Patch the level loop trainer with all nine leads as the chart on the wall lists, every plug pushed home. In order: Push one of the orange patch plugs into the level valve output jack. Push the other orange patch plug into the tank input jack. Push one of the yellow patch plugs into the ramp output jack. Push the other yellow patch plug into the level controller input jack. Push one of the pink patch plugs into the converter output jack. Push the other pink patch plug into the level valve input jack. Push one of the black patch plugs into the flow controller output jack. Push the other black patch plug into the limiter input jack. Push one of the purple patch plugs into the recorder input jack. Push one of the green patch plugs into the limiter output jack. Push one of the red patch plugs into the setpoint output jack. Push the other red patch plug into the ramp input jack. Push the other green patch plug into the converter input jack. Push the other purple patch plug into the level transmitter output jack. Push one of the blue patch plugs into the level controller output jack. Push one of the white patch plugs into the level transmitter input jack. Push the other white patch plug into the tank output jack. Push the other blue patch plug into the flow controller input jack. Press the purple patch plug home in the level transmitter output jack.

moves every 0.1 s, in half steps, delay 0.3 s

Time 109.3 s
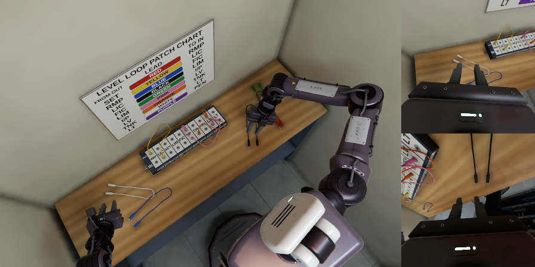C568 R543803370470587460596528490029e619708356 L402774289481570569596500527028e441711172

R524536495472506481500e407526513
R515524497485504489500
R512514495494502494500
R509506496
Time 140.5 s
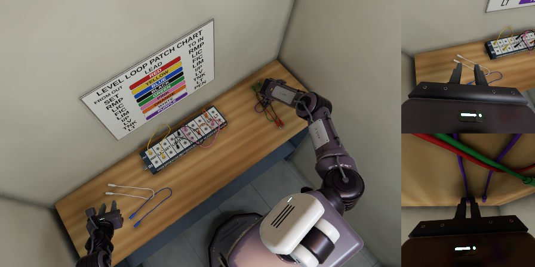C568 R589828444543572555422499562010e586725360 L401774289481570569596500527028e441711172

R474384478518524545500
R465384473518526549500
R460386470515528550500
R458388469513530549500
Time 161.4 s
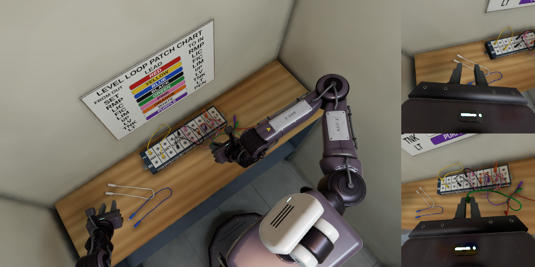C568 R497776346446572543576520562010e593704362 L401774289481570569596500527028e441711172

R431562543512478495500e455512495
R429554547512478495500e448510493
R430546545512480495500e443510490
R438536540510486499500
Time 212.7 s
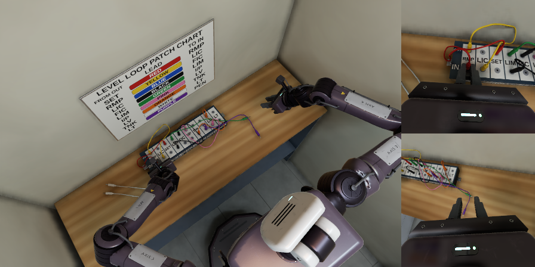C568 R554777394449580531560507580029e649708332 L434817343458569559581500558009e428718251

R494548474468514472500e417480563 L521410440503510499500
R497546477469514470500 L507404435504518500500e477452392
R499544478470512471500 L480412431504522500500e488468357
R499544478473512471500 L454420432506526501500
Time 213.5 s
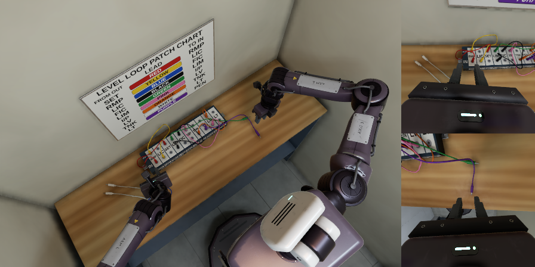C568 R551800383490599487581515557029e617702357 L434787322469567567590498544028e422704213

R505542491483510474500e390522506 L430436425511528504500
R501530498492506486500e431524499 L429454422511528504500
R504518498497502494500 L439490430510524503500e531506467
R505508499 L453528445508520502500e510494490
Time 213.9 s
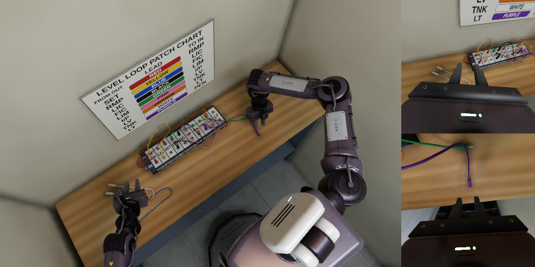C568 R552811380513593466589505546029e593707363 L420770307484561578597497522028e435708179

L470538464505514503500
R502502501500500500500 L481526480503506502500
L493516489
L499506495
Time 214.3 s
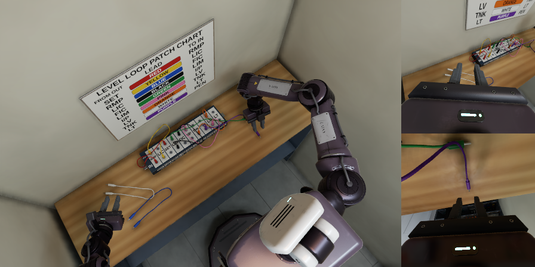C568 R552815380518591462590500543029e584711362 L407767293496555583600499506028e444712169

R504498498
hold
hold
hold
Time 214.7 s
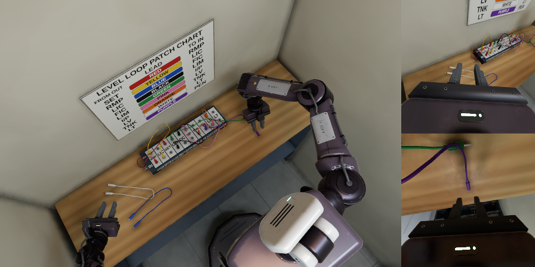C568 R552816380518591462590500543029e583711362 L403772289499553585600499501028e444711169

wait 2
R505500499 L504498500
R507500500 L506498501
hold
R503500499
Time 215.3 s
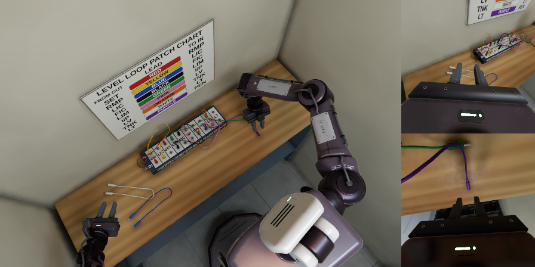C568 R552816380518591462590500543029e583711362 L403772289499553584600499501028e444711169

hold
R503500499500500500493
R503516499500496500500
R502534501500492500500
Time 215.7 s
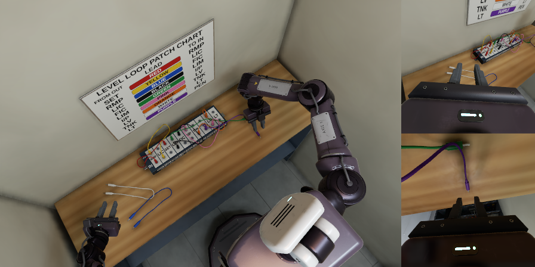C568 R552816380518591462590500543029e584711362 L403772290499553584600499501028e444711169

R502550501500492500500
R502556501500494500500
R503548499
R501532498
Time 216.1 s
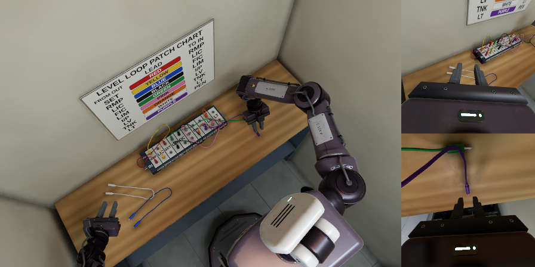C568 R552820380520590462589500546022e581713362 L403772290499553584600499501028e444711169

R504516498
R504506498501500503478
hold
R504506498500500500500
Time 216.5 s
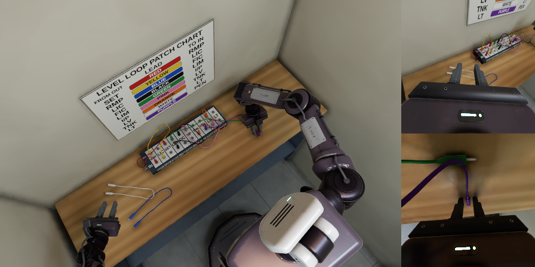C568 R552829381521590462588500548022e575721360 L403772290499553585600499501028e444711169

hold
hold
hold
hold
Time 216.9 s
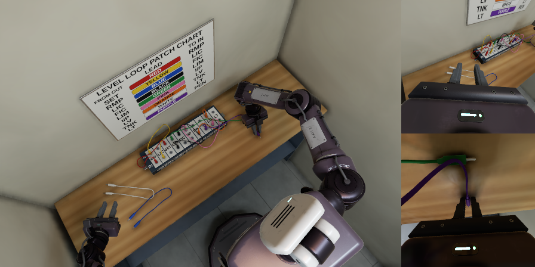C568 R552829381520590463588500548011e575721360 L403772290499553585600499501028e444711169

hold
R504488498502496501500
R504472493501486503500
R508466482503464506500
R515474467506440506500
R515484458506430506500
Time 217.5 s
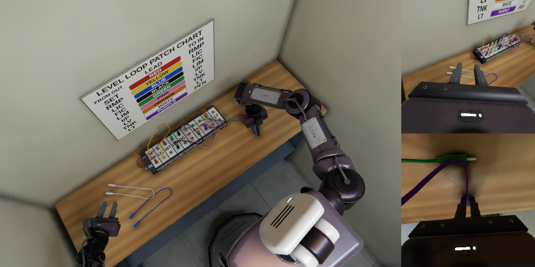C568 R552829380521591463587500549010e576720360 L403772290499554584600499501028e444711169

R514494455503428502500
R514498455501428498500
R511502458500430496500e474480497
R501512466500430493500e453492494
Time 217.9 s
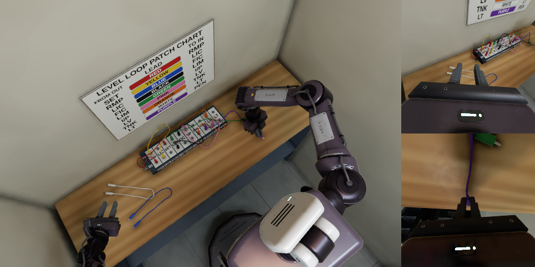C568 R554824375529593476562501579010e583711362 L403772290499553585600499501028e444711169

R491520476498434492500e451520493
R484524488497456494500e461532491
R484522500499482497500e466524492
R491516504
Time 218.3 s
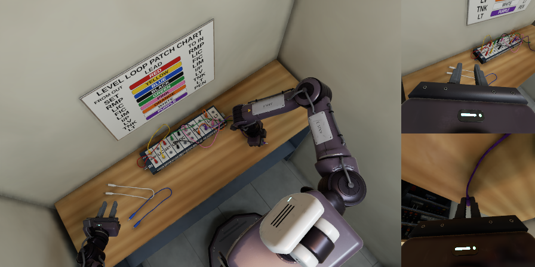C568 R556824367538592493518499598010e578707362 L403772290499554584600499501028e444712169

R497508501500500500514
hold
hold
hold
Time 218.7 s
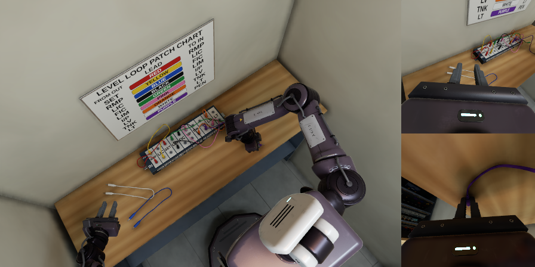C568 R552829365543590503491501600010e572712361 L403772290499553585600499501028e444711169

R502498501
R502484501
R503468499502500501505
R503454499
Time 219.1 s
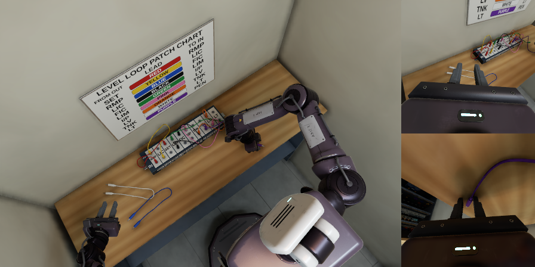C568 R552829365543590503491501600024e571712360 L403772289499553585600499501028e444711169

R504444500500500500500
R505452499
R504468498
R503484499
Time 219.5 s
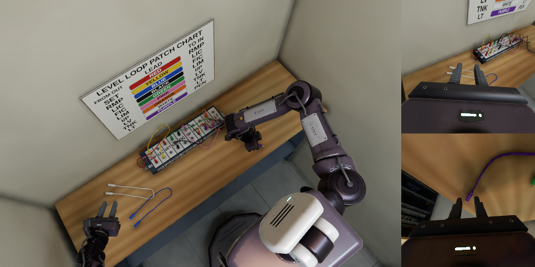C568 R551823365543590504491500600029e573708361 L403772290499553584600499501028e444711169

R502494501
hold
hold
hold
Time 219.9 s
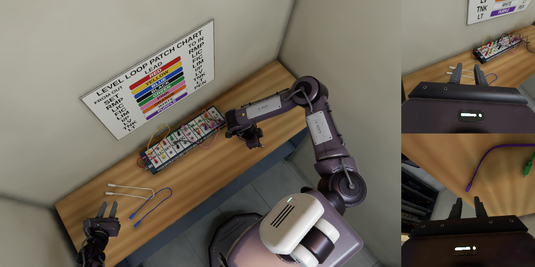C568 R552816365543590504491500600029e576703362 L403772290499553585600499501028e444711169

R498492511500498500500
R492482526500496500500
R483474553499490502500
R474470577499482502500
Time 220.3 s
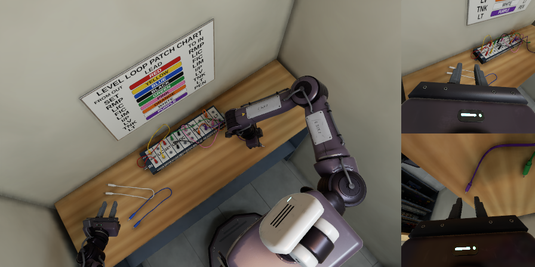C568 R551816365543590504491500600029e576703362 L403772290499553584600499501028e444711169

R466476598500478500500
R463490608502478501500
R466508598502478501500
R473522579500482500500
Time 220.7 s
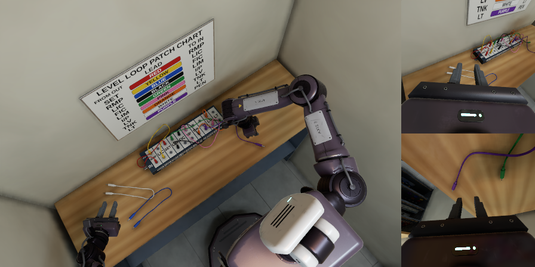C568 R548811376542591507483501599029e574700361 L403772290499553585600499501028e444711169

R485528549502488501500
R496526523502494501500e483538493
R501518505
R504508500
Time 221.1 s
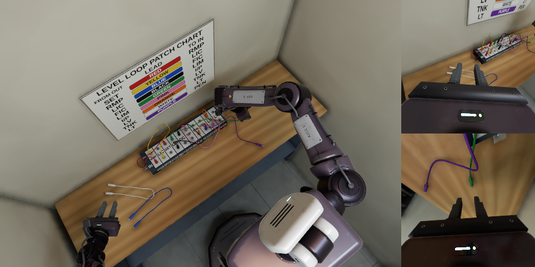C568 R539813399540591513467501594029e563704358 L403772290499554584600499501028e444711169

hold
hold
hold
hold
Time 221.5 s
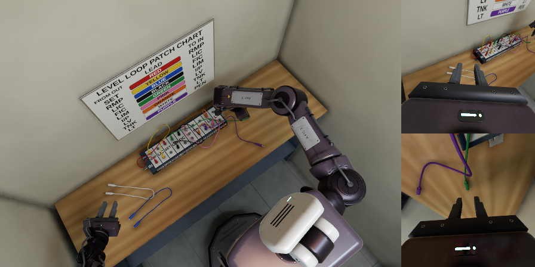C568 R539816401540591514465500594029e561709358 L403772290499553585600499501028e444711169

hold
R502508497499494506493
R503518495496490511500
R503528495495488513500e531518511
R502536497496490511500e526536508
R504542498496494507500e512542500
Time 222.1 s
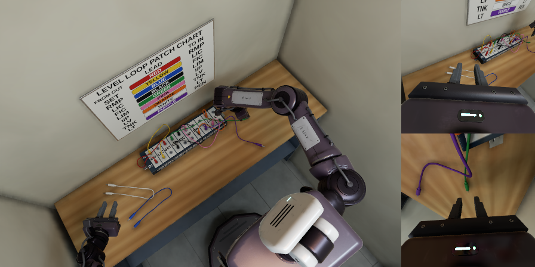C568 R539816401539591515465500594029e563709358 L403772290499553584600499501028e444711169

R501540498498496503500
R501530498
R501518498
R504508498
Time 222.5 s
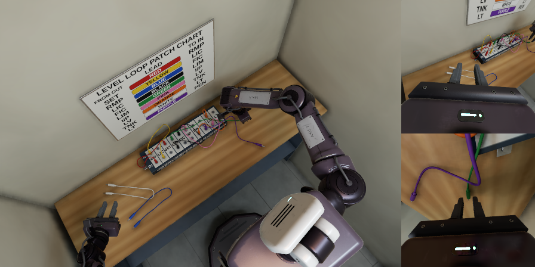C568 R539824400530594514457500591022e569714360 L403772290499553584600499501028e444711169

R504502498
R504500498499500502500
R503500499499500502478
hold
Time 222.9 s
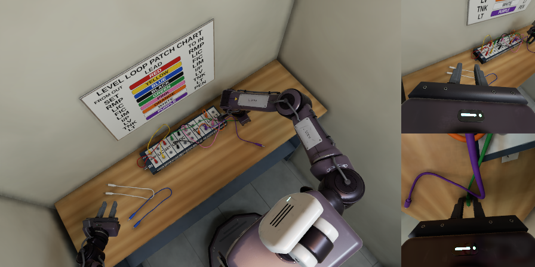C568 R538829400530594514457500590022e568717359 L403772290499553585600499501028e444712169

R503498499
hold
hold
hold
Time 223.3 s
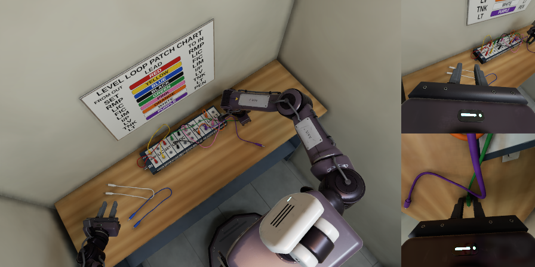C568 R539829400529595514457500590022e568717359 L403772290499553584600499501028e444712169

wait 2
R498488508502500501500
R489476519504504505500
R475464539513514514500
R464458555524522523500
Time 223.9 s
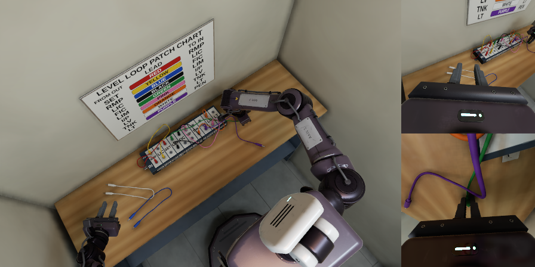C568 R539829400529595514457500590009e568717359 L403772290499553584600499501028e444712169

R458460557530528529500e531496506
R459462548531530534500
R463458532531532539500
R463450516529532542500
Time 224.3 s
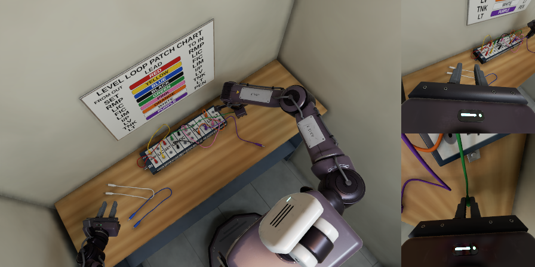C568 R533823408522595521466487593009e570714360 L403772290499553585600499501028e444712169

R465442501526530543500
R469440489523528544500
R471440483520528546500
R473442480517528547500
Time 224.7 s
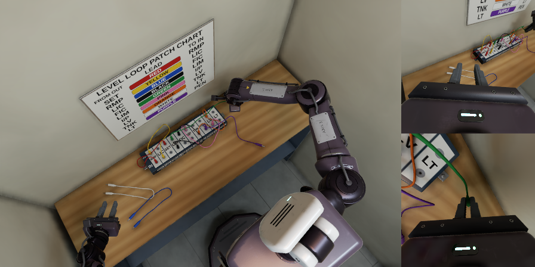C568 R523812416500591542501458591009e582712362 L403772290499553585600499501028e444711169

R474442478516526548500
R472444477515524550500
R469448473512522551500
R468450468510520554500
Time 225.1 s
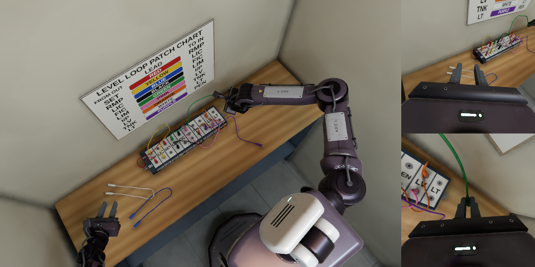C568 R516798412481580558536451579009e596709362 L403772290499553585600499501028e444711169

R467452465507518555500
R465454461507516555500
R462452455505512556500
R459450446503510555500
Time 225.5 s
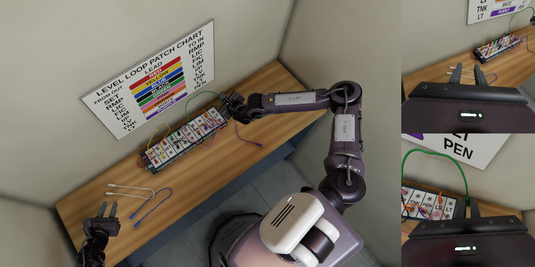C568 R509788407466565568562462568009e606711360 L403772290499553585600499501028e444711169

R453442434503506543500
R447442416502504529500e455496511
R454468400501502514500
R467500389
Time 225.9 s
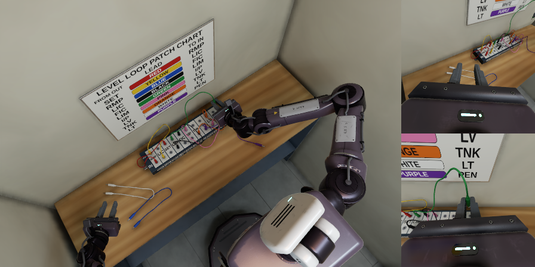C568 R499776396449542575581492559010e609713359 L403772290499553584600499501028e444711169

R484530384
R495548389
R494562399
R481572417
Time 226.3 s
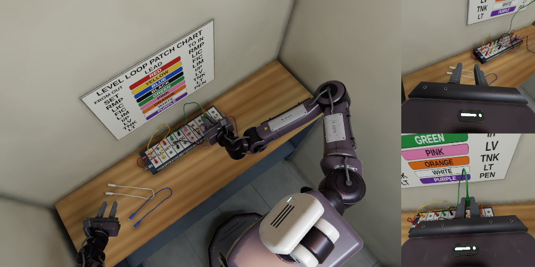C568 R490772373446537576582500558010e597713362 L403772290499553584600499501028e444711169

R459578463
R445576512
R452558546
R468536560
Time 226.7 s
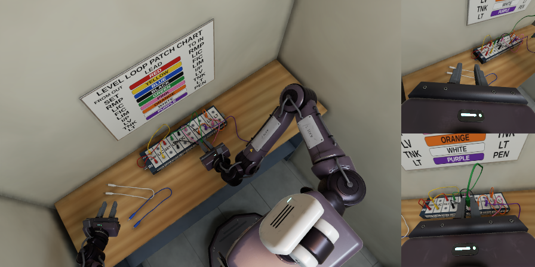C568 R487784355446536576582499558010e569710360 L403772289499553584600499501028e444711169

R482518552
R490508533
R495502516
R499500506
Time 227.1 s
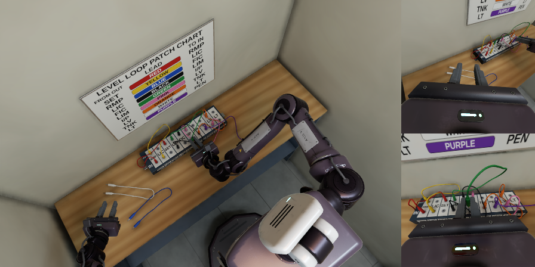C568 R476798364447537576582499557010e566722357 L403772290499554584600499501028e444711169

R501500503
hold
R504498500
hold
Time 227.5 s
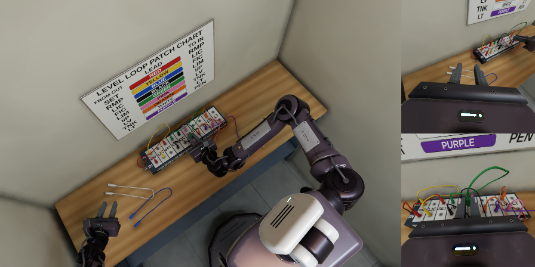C568 R474798367446537576582499558010e567724357 L403772289499553585600499501028e444711169

hold
hold
R504518514
R503538527497500501500
R504546533
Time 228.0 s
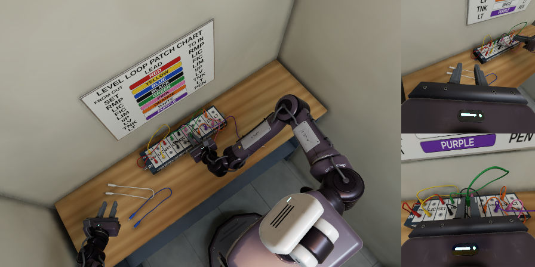C568 R474799367446537576582500558010e568724357 L403772290499553584600499501028e444711169

R505544531498500499500
R509538521
R508528509
R504518498
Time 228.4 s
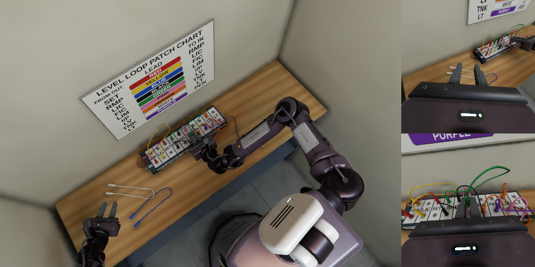C568 R474804371446538576582500558010e567727356 L403772289499553584600499501028e444711169

R499508490
R495504485
R491500483
R490498481
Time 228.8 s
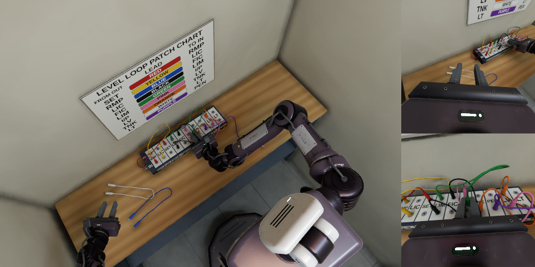C568 R475812375446538575582500558010e566730355 L403772290499553584600499501028e444711169

R491498479
R496498486
R501496498
R507492508
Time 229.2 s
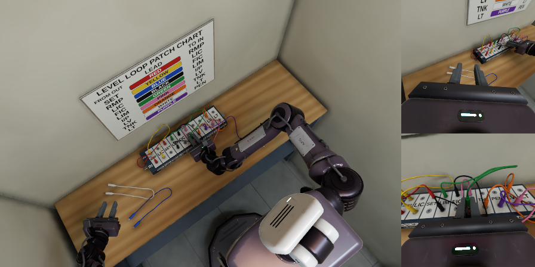C568 R473813372447538575582500558010e564732354 L403772290499553584600499501028e444711169

R513490514
R513494514
R510500510
R506504506
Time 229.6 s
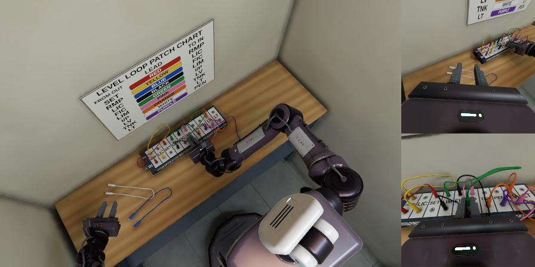C568 R472813370447538575582500558010e564732354 L403772290499553585600499501028e444711169

R503506502
R504508498
R504510498
R504512498
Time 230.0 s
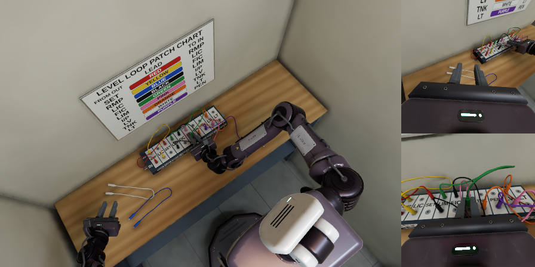C568 R474812373447538575582500558010e565731354 L403772290499553584600499501028e444711169

R503518499
R502514501
hold
hold
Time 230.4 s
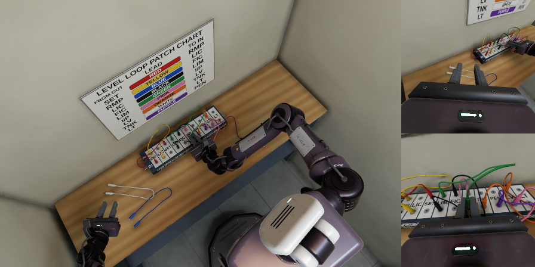C568 R474814372447538576582500558010e564732354 L403772289499553585600499501028e444711169

R504510498
R504514498
hold
R504512498
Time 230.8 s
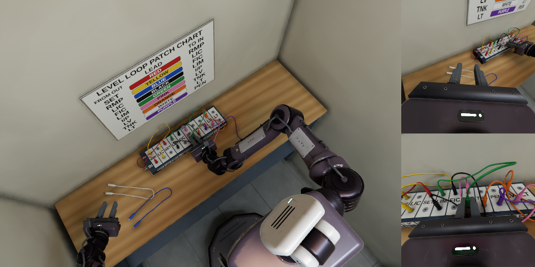C568 R474815372447538576582500558010e564733353 L403772289499553585600499501028e444711169

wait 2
R505518496
R505522496
R506526497
R506530497
